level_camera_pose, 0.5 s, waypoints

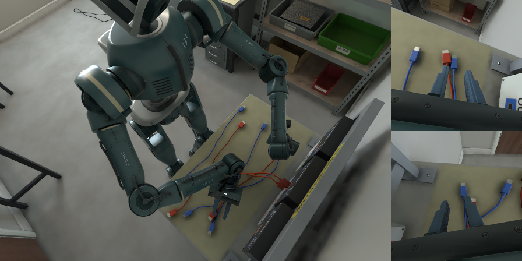R 16 866 114, -23 74 -64, -94 2 35, 30. L 306 875 417, 39 71 58, 84 -1 -54, 30. Base. Camera 945, -7 88 47, 100 8 0
R504716279477574436406502535030 L577719354539571558584499446030 B500500500

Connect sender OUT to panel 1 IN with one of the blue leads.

R500722278471574440411502546030 L578721354530572563591498458030
